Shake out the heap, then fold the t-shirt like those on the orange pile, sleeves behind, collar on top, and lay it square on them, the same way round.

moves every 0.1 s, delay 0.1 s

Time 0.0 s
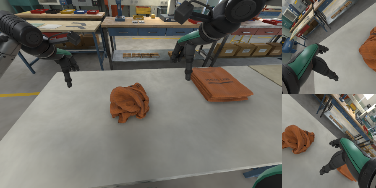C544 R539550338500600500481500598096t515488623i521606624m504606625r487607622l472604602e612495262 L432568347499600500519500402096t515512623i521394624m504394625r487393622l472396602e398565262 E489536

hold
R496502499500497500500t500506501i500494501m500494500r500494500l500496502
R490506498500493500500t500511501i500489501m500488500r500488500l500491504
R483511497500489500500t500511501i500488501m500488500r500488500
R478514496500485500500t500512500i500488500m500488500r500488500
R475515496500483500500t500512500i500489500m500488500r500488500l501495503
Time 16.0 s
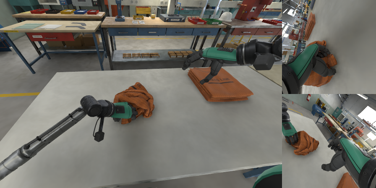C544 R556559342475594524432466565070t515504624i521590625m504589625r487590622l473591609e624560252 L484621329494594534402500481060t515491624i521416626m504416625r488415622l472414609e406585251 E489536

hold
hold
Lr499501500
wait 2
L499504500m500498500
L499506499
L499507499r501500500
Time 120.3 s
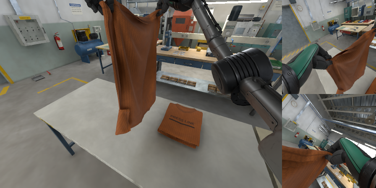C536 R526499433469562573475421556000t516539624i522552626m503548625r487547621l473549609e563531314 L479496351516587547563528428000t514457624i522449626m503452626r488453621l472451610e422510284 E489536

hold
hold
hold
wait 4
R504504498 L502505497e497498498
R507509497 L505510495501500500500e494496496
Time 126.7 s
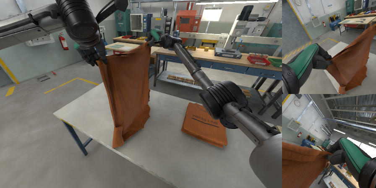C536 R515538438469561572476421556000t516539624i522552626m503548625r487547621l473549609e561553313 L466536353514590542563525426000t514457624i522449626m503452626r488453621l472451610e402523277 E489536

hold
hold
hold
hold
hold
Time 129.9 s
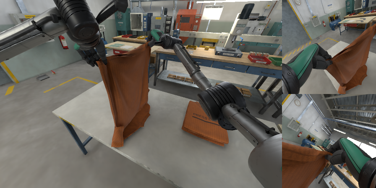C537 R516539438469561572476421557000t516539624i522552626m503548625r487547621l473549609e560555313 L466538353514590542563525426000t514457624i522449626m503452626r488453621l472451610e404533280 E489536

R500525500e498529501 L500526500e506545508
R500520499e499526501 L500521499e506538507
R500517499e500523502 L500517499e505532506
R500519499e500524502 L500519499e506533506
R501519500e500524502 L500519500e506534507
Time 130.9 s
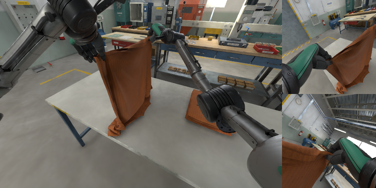C539 R516537433468561572476421556000t516539624i522552626m503548625r487547621l473549609e561558310 L467535348514590542562525426000t514457624i522449626m503452626r488453621l472451610e413549283 E489536

Le509513504
hold
L500501498
hold
hold
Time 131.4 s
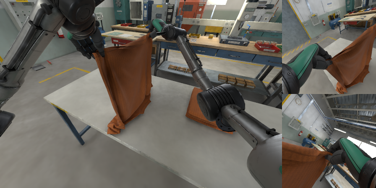C539 R517535432468561573476421556000t516539624i522552626m503548625r487547621l473549609e561558310 L467534347514590542562525426000t514457624i522449626m503452626r488453621l472451610e415551284 E489536

hold
B502503500
R500500499 L500500499500500499500 B508509500
B515516500
B522523501
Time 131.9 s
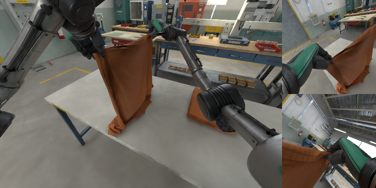C539 R516535432468561573476421556000t516539624i522552626m503548625r487547621l473549609e559558311 L467534347514589542562525426000t514457624i522449626m503452626r488453621l472451610e414551284 E489536

B528530501
B533535501
B534536501
B534536501
B532534500
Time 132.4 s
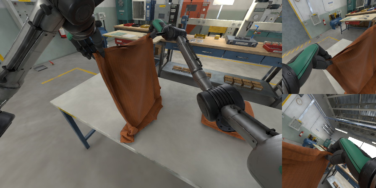C540 R516535432468561572476421556000t516539624i522552626m503548625r487547621l473549609e561558310 L467534347514590542563525426000t514457624i522449626m503452626r488453621l472451610e415551283 E489536

B528530500
B522523501
B515516501
B507508500
hold
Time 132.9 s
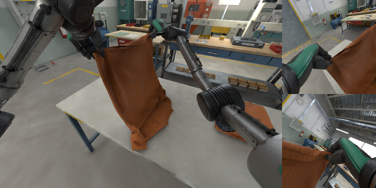C540 R517536432469562572476421557000t516539624i522552626m503548625r487547621l473549609e562558309 L467535347515590542563524426000t514457624i522449626m503452626r488453621l472451610e416551282 E489536

hold
hold
hold
hold
hold
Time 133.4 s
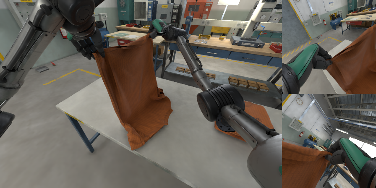C540 R517535432468561572476421556000t516539624i522552626m503548625r487547621l473549609e561558310 L467534347514590542563525426000t514457624i522449626m503452626r488453621l472451610e415551283 E489536

hold
hold
hold
hold
hold
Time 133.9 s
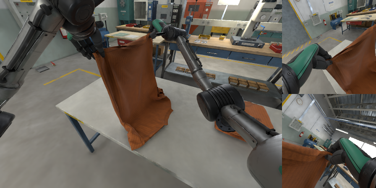C539 R517535432468561572476421556000t516539624i522552626m503548625r487547621l473549609e561558310 L467534347514590542563525426000t514457624i522449626m503452626r488453621l472451610e415551283 E489536

hold
R500501499 L500501500
R500506500e499507501 L500506500e503510502
R500514501e499516502 L500513500e501516503
R500523501e500525503 L500521501e497518504
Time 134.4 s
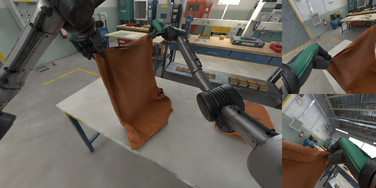C540 R517536432468561572476421556000t516539624i522552626m503548625r487547621l473549609e561559310 L467535347514590542563525426000t514457624i522449626m503452626r488453621l472451610e415553283 E489536

R500527502499500500500e501529502 L499525502e492516503
R500528501e501530503 L500527501499500500500e490516503
R500523500e501529503 L500523499e492514504
R500519499e501528504 L500520499e493513504
R501519499e501527504 L500519499e493513505
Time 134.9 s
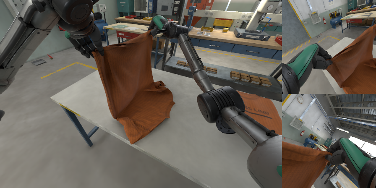C542 R517537428469562572476422557000t516539624i522552626m503548625r487547621l473549609e562562307 L468536343514590541563524426000t514457624i522449626m503452626r488453621l472451610e412548280 E489536

R501520500e501527504 L500519500e493513504
R500519500e501526504 L500519500e493512504
R499518500e501526504 L500518500e493511505
R500519499e502528505 L500519499e493511505
R501519499e502529505 L500520499e492511505
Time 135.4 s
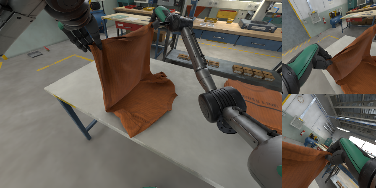C545 R519535422469562572476422557000t516539624i522552626m503548625r487547621l473549609e564564304 L469533338514590541563524426000t514457624i522449626m503452626r488453621l472451610e409542278 E489536

R500517499e502528505 L501518498e493511505
R500510499501500500500e501525507 L501512498e495509506
R501502498e501516505 L500504498501500500500e497504505
L500499498
R500496498
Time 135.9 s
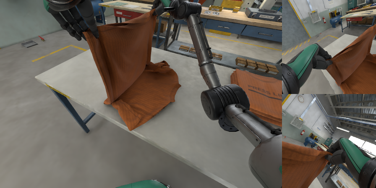C548 R520529417469562572476421557000t516539624i522552626m503548625r487547621l473549609e565563301 L470528332514590542563525426000t514457624i522449626m503452626r488453621l472451610e408534275 E489536

R500500498
hold
hold
hold
B503503500
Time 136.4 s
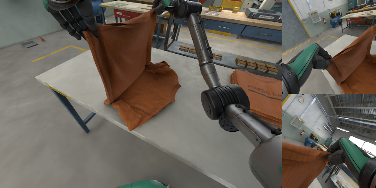C547 R520529417469562572476421557000t516539624i522552626m503548625r487547621l473549609e565563301 L470528332515590542563525426000t514457624i522449626m503452626r488453621l472451610e408535275 E489536

B508509500
B516517501
B523524501
B528529501
B531532501
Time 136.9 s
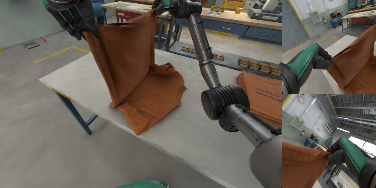C547 R520530417469562572476421557000t516539624i522552626m503548625r487547621l473549609e565563301 L470528332514590542563525426000t514457624i522449626m503452626r488453621l472451610e408535276 E489536

B532532501
B529530501
B525526501
B519520501
B511512500
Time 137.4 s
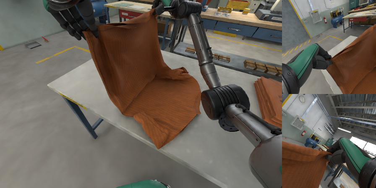C548 R520530417469562572476421557000t516539624i522552626m503548625r487547621l473549609e566563301 L470529332515590542563524426000t514457624i522449626m503452626r488453621l472451610e409535275 E489536

hold
hold
hold
hold
hold
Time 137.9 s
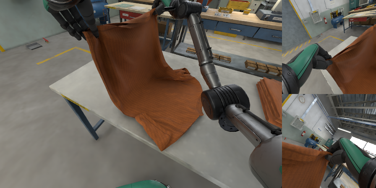C547 R520529417469562572476421557000t516539624i522552626m503548625r487547621l473549609e565563302 L470528332514590542563525426000t514457624i522449626m503452626r488453621l472451610e408535276 E489536

hold
hold
hold
hold
hold
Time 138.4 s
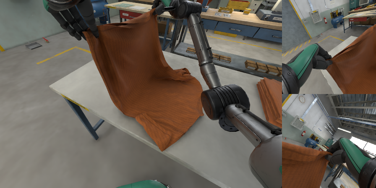C547 R520529417469562572476421557000t516539624i522552626m503548625r487547621l473549609e565563301 L470528332515590542563525426000t514457624i522449626m503452626r488453621l472451610e408535276 E489536

hold
hold
hold
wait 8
R502506499498499499500 L502506499
R504513499496499498500 L504514498499499500500e497498498
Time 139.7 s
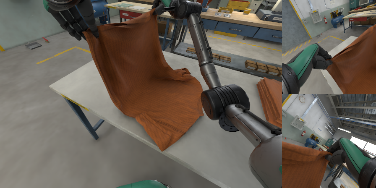C547 R520530417469562572476421557000t516539624i522552626m503548625r487547621l473549609e566563301 L470529332515590542563525426000t514457624i522449626m503452626r488453621l472451610e408535276 E489536

R506520499494499497500 L507521498498499501500e497494498
R507524498492498496500 L508524497498498501500e497494498
R508526498491498496500 L508527497498498501500e498495499
R508525498492498496500 L508526497498498501500e500495500
R508526498492498496500 L507527497e500496500
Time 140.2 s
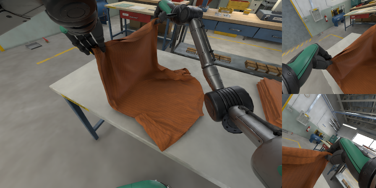C547 R524542416471572563470431566000t516539624i522552626m503548625r487547621l473549609e569565300 L474541331512591540564523427000t514457624i522449626m503452626r488453621l472451610e407533275 E489536

R507525499492498496500 L508526497498499501500e501494500
R508527499491498496500 L508527497498498501500e503494502
R507524498492498496500 L508525497498498501500t507458473e505494503
R506522498493499496500 L506522497498499501500e504496502
R504513499495499497500 L505514498498499500500e504496502
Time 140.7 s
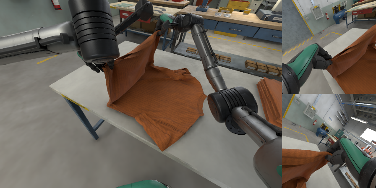C547 R528556415475583550463444574000t516539624i522552626m503548625r487547621l473549609e571564300 L478555330509592537566522429000t514457624i522449626m503452626r488453621l472451610e408530276 E489536

R502507499 L502507499e502497501
hold
R500499500
L500500499
hold
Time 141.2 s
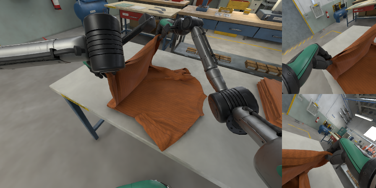C547 R529559415476585547461447576000t516539624i522552626m503548625r487547621l473549609e571564300 L479558330509593536567521429000t514457624i522449626m503452626r488453621l472451610e409529276 E489536

B501501500
B504504500
B510511500
B517519500
B523525500
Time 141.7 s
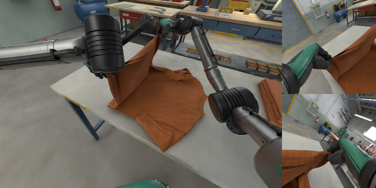C547 R528559415476585548462447575000t516539624i522552626m503548625r487547621l473549609e569565301 L478558329509593536567522429000t514457624i522449626m503452626r488453621l472451610e406530277 E489536

B528530500
B532535500
B533537500
B533536500
B532535500
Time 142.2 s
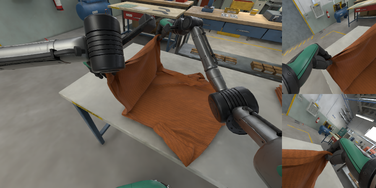C547 R529559415476585547461447576000t516539624i522552626m503548625r487547621l473549609e569564301 L479558329509593536567521429000t514457624i522449626m503452626r488453621l472451610e407529277 E489536

B529532499
B524526499
B518519500
B511512501
hold
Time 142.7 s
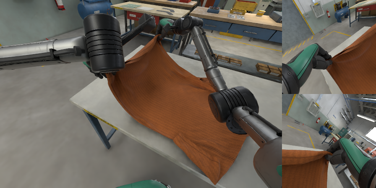C548 R529559415476585547461447576000t516539624i522552626m503548625r487547621l473549609e571564300 L479558329509593536567521429000t514457624i522449626m503452626r488453621l472451610e409529275 E489536

hold
hold
hold
hold
hold
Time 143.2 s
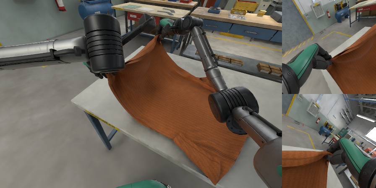C547 R529559415476585547461447575000t516539624i522552626m503548625r487547621l473549609e571564300 L479558329509593536567521429000t514457624i522449626m503452626r488453621l472451610e409529276 E489536

hold
hold
hold
hold
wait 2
R501505498499499499500 L501505498499500500500
